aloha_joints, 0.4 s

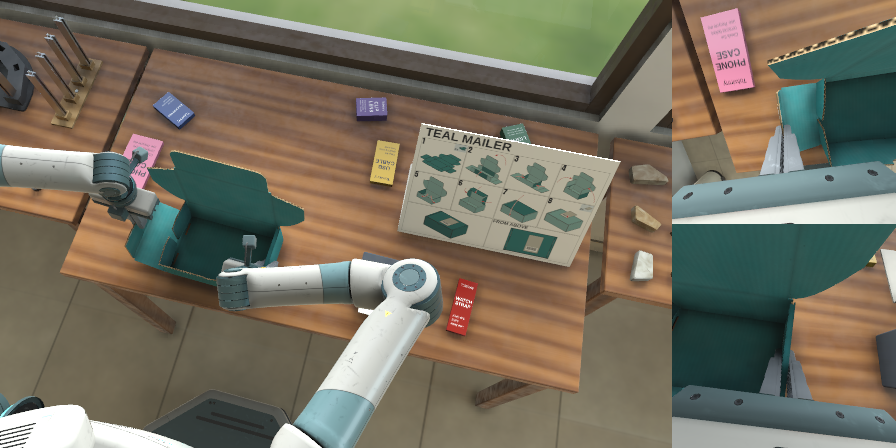R joints 81 24 -108 125 43 -87 110, 545 -60 38, 48 -1 -88, -2 -100 0, 9. L joints 105 41 -123 112 90 -70 67, 556 253 93, 0 9 -100, -2 -100 -9, 2. Torso joints 686. Base. Camera 175 -322 1368, 36 10 -93, 26 -97 0
[1.838, 0.710, -2.141, 1.963, 1.573, -1.220, 1.178, 0.02, 1.415, 0.411, -1.879, 2.176, 0.749, -1.513, 1.915, 0.07, 0.686, 0.000, 0.000, 0.000]

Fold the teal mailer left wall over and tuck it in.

[1.826, 0.727, -2.137, 1.954, 1.577, -1.205, 1.160, 0.00, 1.415, 0.409, -1.879, 2.175, 0.750, -1.514, 1.917, 0.00, 0.686, 0.000, 0.000, 0.000]
